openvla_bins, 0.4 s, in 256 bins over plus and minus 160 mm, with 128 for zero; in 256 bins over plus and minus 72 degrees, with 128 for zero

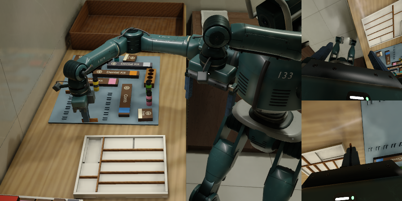R -235 63 1336, 7 78 62, 1 -63 78, 4. L 153 4 973, 0 78 62, -80 -37 48, 110. Base. Camera 956, 0 -78 -62

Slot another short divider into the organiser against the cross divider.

137 175 69 128 129 125 0 128 128 128 128 128 128 255 128 128 128
